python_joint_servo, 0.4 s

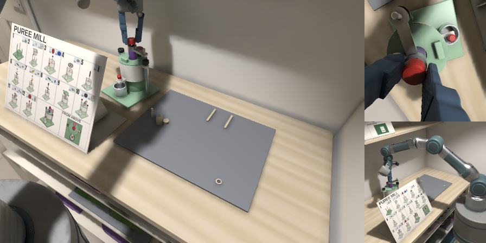R joints -21 47 62 2 71 -30, 675 259 217, -1 2 -100, -77 64 3, 28. Torso joints 234. Base. Camera 113 -322 546, 64 36 -68, 54 -84 6
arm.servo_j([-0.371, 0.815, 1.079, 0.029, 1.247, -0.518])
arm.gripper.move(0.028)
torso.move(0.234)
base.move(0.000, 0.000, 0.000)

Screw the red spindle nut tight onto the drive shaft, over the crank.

arm.servo_j([-0.374, 0.826, 1.060, 0.015, 1.232, 0.436])
arm.gripper.move(0.018)
base.move(0.000, 0.000, -0.001)
